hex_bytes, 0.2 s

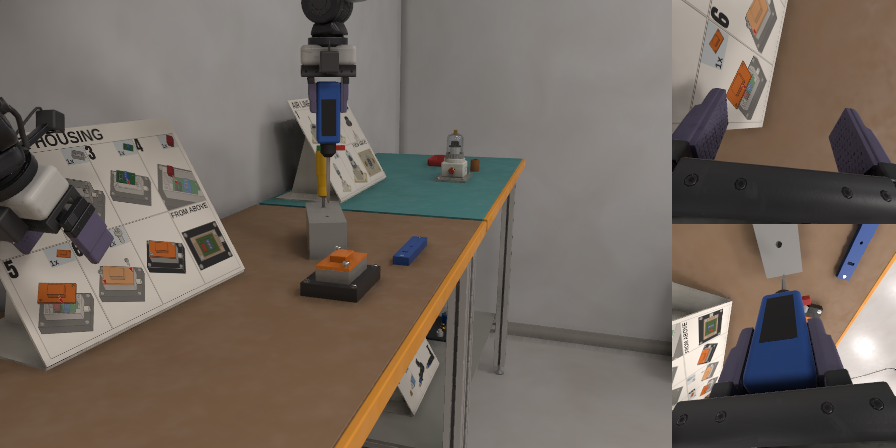R -15 65 1159, -1 100 0, 100 1 8, 42. L -318 191 714, 23 79 57, 92 0 -38, 94. Base. Camera 347, 0 24 97, 100 1 0

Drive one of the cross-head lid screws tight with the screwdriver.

5F481C840800800800AD0800800800800800800000800800800
